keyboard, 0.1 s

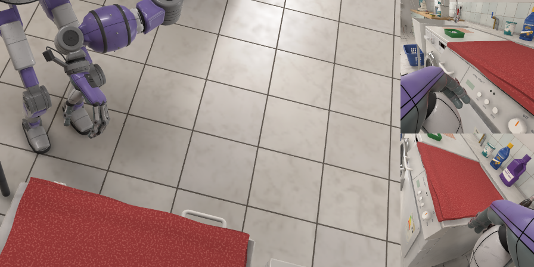R -396 1094 797, 0 100 0, 54 0 -84, 96, tips 15 -12 123, 21 106 124, 4 106 125, -13 107 122. L -149 1267 817, -23 75 -62, -89 9 45, 60, tips 15 -10 124, 21 -85 125, 4 -85 125, -12 -85 122. Camera 2152, 11 83 54, 99 -13 0

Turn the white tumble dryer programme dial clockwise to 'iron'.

L> a8 f10 s16 k3 q2 j2 x8 index 0 1 0 middle 0 2 0 ring 0 2 0
